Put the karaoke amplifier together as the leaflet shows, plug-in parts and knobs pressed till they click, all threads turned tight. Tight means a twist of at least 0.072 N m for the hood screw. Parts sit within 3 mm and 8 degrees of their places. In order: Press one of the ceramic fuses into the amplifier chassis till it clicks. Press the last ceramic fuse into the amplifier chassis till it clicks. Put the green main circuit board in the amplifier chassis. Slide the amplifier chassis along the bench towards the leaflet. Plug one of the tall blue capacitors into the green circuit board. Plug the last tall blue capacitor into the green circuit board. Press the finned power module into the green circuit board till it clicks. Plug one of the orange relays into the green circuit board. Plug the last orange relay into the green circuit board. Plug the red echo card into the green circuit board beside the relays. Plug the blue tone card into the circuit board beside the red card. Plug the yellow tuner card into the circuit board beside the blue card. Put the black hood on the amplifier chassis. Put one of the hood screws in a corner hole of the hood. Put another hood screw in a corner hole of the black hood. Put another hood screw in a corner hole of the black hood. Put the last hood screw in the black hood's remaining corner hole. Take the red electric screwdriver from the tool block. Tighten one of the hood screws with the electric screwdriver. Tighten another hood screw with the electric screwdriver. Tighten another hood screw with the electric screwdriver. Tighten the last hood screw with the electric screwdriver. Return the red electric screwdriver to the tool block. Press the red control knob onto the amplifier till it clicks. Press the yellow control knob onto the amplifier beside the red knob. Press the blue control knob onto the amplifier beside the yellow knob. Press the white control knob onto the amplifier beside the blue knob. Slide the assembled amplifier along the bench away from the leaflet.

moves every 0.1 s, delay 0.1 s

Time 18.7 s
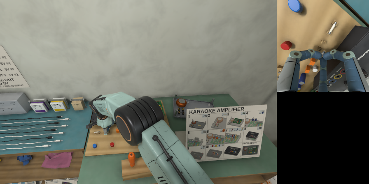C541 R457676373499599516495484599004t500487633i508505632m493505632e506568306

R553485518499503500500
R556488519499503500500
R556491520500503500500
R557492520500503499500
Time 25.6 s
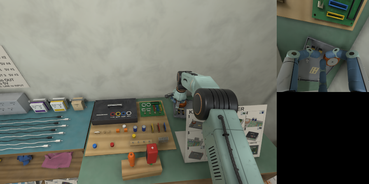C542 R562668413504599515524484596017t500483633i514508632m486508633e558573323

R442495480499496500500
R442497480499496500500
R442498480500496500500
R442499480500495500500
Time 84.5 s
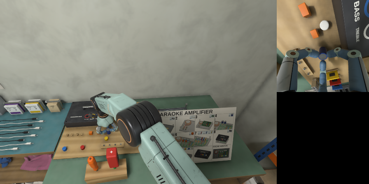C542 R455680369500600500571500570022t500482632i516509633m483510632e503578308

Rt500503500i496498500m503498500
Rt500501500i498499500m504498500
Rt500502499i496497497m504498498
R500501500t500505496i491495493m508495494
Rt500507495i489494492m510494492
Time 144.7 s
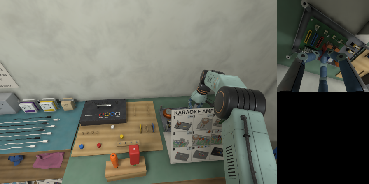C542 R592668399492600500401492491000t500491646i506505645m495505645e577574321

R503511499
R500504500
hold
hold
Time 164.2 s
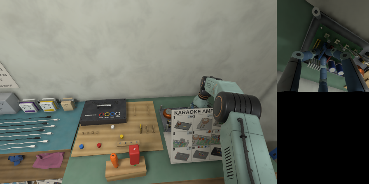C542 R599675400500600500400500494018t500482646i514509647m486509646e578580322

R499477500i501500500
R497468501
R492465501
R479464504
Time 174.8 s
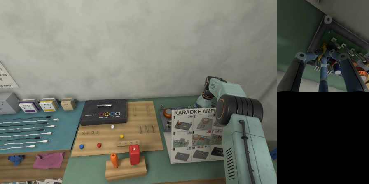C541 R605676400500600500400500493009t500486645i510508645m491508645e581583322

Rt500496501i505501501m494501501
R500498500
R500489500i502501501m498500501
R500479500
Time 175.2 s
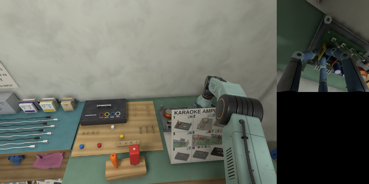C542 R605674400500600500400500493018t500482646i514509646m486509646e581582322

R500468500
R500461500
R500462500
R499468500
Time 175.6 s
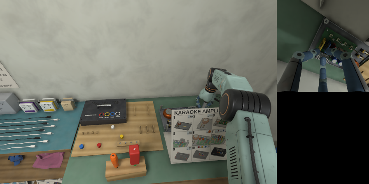C541 R605658401500600500400500493019t500482646i515509646m485509647e581574320

R498479500500503500500
R496488500500507500500t500494500i506503500m495503500
R491495501500515500500t500493500i507503500m494504500
R486497501500523500500t500494500i506503500m494503500
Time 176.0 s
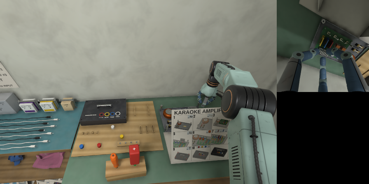C542 R603652401500600500400500505027t500478646i519511646m482511647e579570319

R482498501500531500500
R479499501500537500500
R476501501499539500500
R475501502500541500500
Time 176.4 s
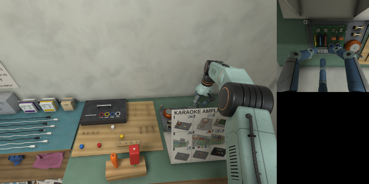C541 R594651401500600500416500555034t500475646i522513647m478512647e575567319

R476501502500541500500
R477501502500541500500
R478503501500538500500
R480503501500533500500
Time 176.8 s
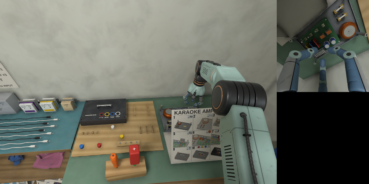C542 R584652402500600500462500593034t500475646i522513647m478512647e569566319

R485503501500526500500
R490504501500518500500
R495508500500510500500
R499512500
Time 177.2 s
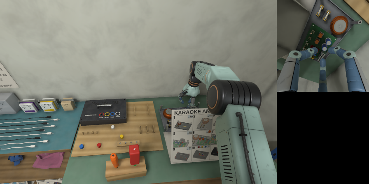C542 R579654402500600500491500600034t500475646i522513647m478512647e567566320

R500509500
hold
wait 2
B500501500
B500505500
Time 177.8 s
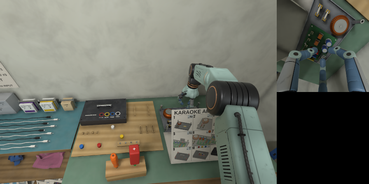C542 R579656402500600500491500600034t500475646i522513647m478512647e567567320

B499508500
B499512500
B499515500
B499518500
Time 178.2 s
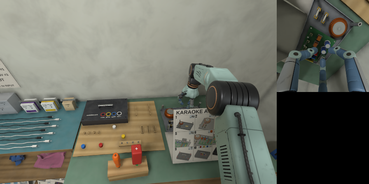C541 R579656402500600500491500600034t500475646i522513647m478512647e566567320

B499521500
B499524500
B499526500
B498529500
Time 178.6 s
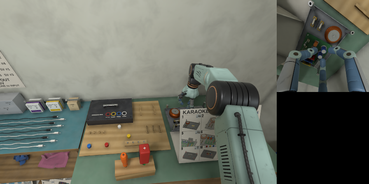C542 R579656402500600500491500600034t500475646i522513647m478512647e566567320

B498531500
B498533500
B498534500
B498536500
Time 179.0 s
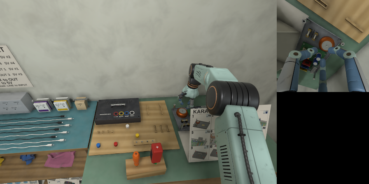C541 R579656402500600500491500600034t500475646i522513647m478512647e565567320

B498538500
B498538500
B497539499
B497538499
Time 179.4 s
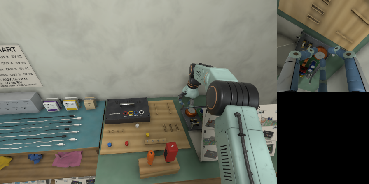C542 R579656402500600500491500600034t500475646i522513647m478512647e567567320

B498538500
B498538500
B498538500
B498537500
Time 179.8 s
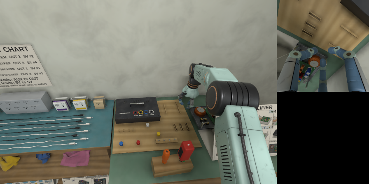C542 R579656402500600500491500600034t500475646i522513647m478512647e567567320

B498535500
B498534500
B498533500
B498530500
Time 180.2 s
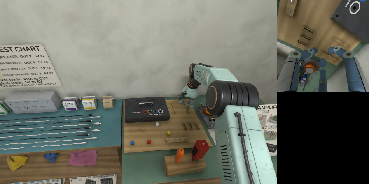C542 R579656402500600500491500600034t500475646i522513647m478512647e565567320

B498527500
B498525500
B499523500
B499520500
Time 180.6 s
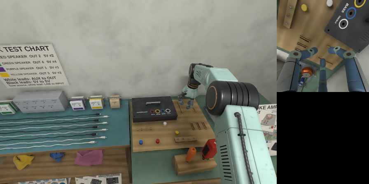C541 R579656402500600500491500600034t500475646i522513647m478512647e566567320

B499516500
B499513500
B500510500
B500507500
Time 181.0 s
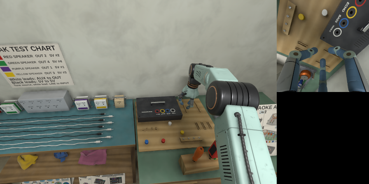C541 R579656402500600500491500600034t500475646i522513647m478512647e567567320

hold
hold
hold
hold
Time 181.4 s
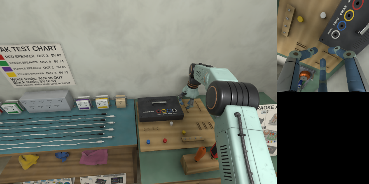C541 R579656402500600500491500600034t500475646i522513647m478512647e567567320

hold
R492497503501500500500
R484495507502500500500
R471495513504500500500
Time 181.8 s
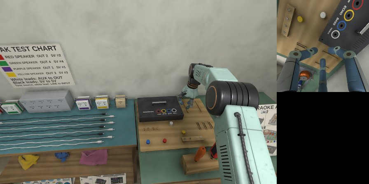C542 R576656403500600501491499600034t500475646i522513647m478512647e565566320

R459497519505501500500
R448499523506501501500
R445501525507501501500
R447503524507501500500
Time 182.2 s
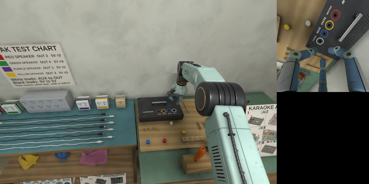C542 R557654412499600509492491599034t500475646i522513647m478512647e555571322

R453504521506500501500
R465505516505500501500
R478505510
R489503505502500500500
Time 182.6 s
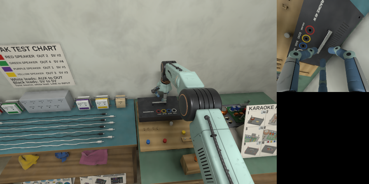C542 R539656420499599516493484598034t500475646i522513647m478512647e547579325

hold
hold
hold
hold
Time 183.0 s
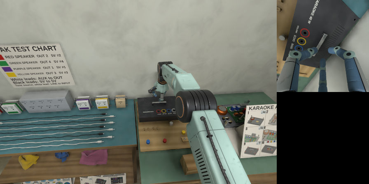C542 R537657421499598517493483598034t500475646i522513647m478512647e547579325

hold
R501509499499500500500
R502517498
R502521498499500501500
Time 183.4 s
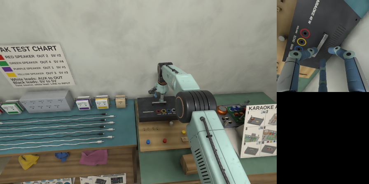C542 R538660420499599517493483598034t500475646i522513647m478512647e547580325

R501520498499500501500
R500516500
R500512500
R500507500
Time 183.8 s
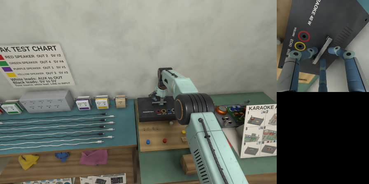C542 R538668420498599516493484599034t500475646i522513647m478512647e547584326

hold
hold
Rt500505500i496498500m505497500
hold
Rt500505500i496498500m505497500
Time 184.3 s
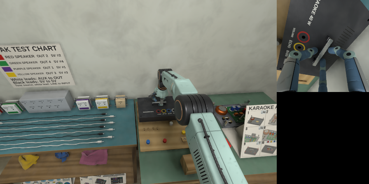C542 R538668420498599516493484598030t500478647i520512647m480511647e547585326

Rt500505500i496497500m505497499
Rt500505500i496497500m505497499
Rt500505500i496497500m505497500
Rt500499500i495498500
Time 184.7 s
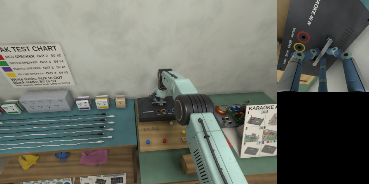C542 R538668420498599516493484598019t500483647i516509647m486509647e547584326

Ri495497500m505497500
Ri495497499m506496499
Ri495496499m506496499
Ri495496499m506496499
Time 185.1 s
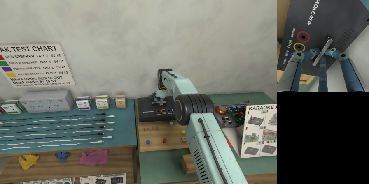C542 R538668420498599516493484598014t500481647i511507647m490507648e547585326

Ri495496500m506495499
Ri495496500
Rt500502499i496497498m503497498
Rt500513494i485490489m516489488
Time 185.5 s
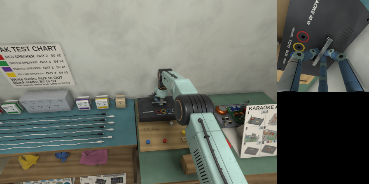C542 R538668420498599516493484598010t500480647i508506648m493506648e547585326

Rt500524487i472483476m529482475
Rt500532480i465479464m536478463
Rt500530481
Ri467479466m534478464
hold
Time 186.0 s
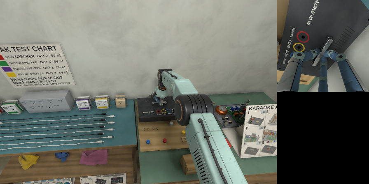C542 R538668420498599515493484599004t500483646i506505646m496505646e547585326

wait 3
R500498500
hold
hold
R500492500
R500486500
R500482500
R500483499
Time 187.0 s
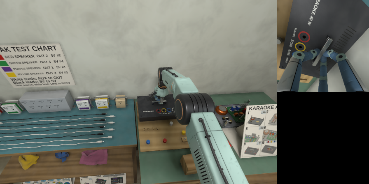C542 R538663420498599516493484598004t500483646i506504646m496504646e547582325

R500481499
R500479500m533479465
R500474500
R500470499
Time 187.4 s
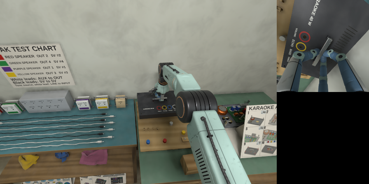C542 R538656420498599516493484598004t500483646i506504646m496504646e548579324

R500471499
R500478499
R500487499
hold
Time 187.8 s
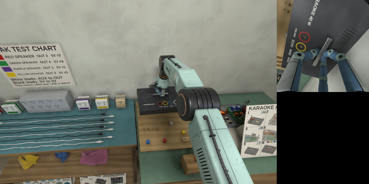C542 R538647420498599516493484598004t500483646i506504646m496504646e548575324

R501498499
hold
hold
hold
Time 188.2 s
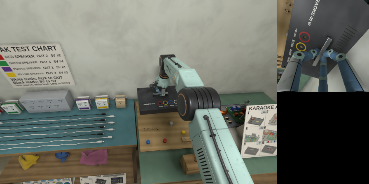C542 R538647420498599516493484598004t500483646i506504646m496504646e548575324

hold
R500499499
hold
hold
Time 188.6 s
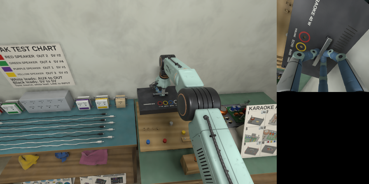C542 R538647420498599516493484598004t500483646i506504646m496504646e548575324

hold
B500499500
B500497500
R500497499 B500494500
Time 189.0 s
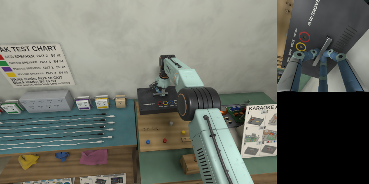C542 R538647420498599516493484598004t500483646i506504646m496504646e548575324

B501490500
B501486500
B501483500
B501481500
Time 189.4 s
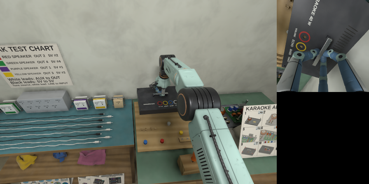C542 R538647420498599516493484598004t500483646i506504646m496504646e548575323

B501478500
B501475500
R501498499 B502473500
B502471500
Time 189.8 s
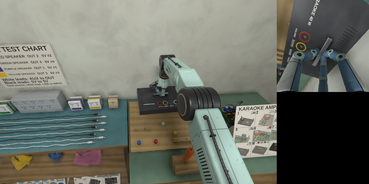C542 R538647420498599516493484598004t500483646i506504646m496504646e548575324

B502469500
B502466500
B502465500
B502464500
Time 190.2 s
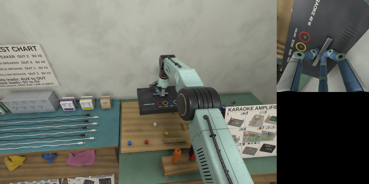C542 R538647420498599516493484598004t500483646i506504646m496504646e547575323

B502463501
B502462501
B503461500
B503461500
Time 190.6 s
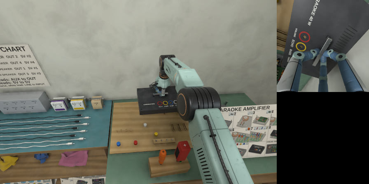C542 R538647420498599516493484598004t500483646i506504646m496504646e548575324

B502461500
B502462500
B502462500
B502463500
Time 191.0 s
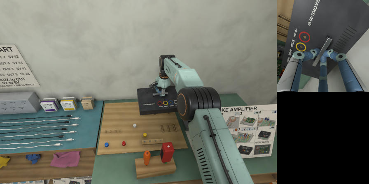C542 R538647420498599516493484598004t500483646i506504646m496504646e546575323

B502465500
B502467500
B502469500
B502471500
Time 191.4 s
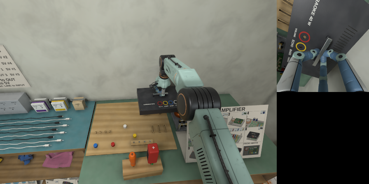C542 R538647420498599516493484598004t500483646i506504646m496504646e546575323

B502473500
B501475500
B501478500
B501481500
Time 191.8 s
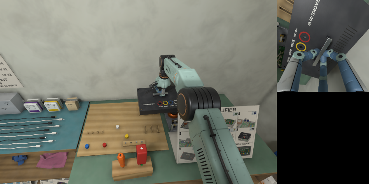C542 R538647420498599516493484598004t500483646i506504646m496504646e546575324

B501484500
B501487500
B501490500
B500493500
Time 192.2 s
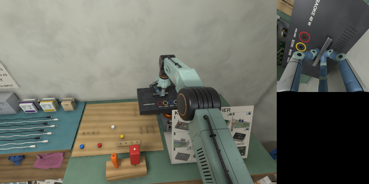C542 R538647420498599516493484598004t500483646i506504646m496504646e547575323

hold
hold
hold
hold
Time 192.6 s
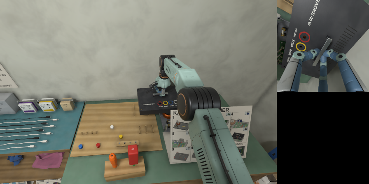C542 R538647420498599516493484598004t500483646i506504646m496504646e548575323

hold
hold
hold
R508494496
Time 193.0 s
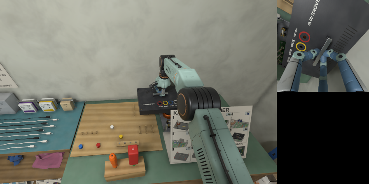C542 R538647420498599516493484598004t500483646i506504646m496504646e548575323

R517491491499500500500
R530491485498500500500
R540494480497499499500
R545496478496499499500
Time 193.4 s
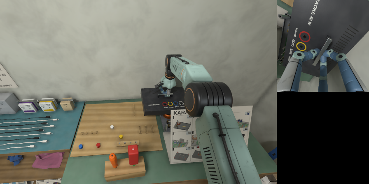C542 R551645414499599514492486599004t500483646i506504646m496504646e554565320

R547497478496499499500
R547499478496500499500
R545500479496500500500
R534502483
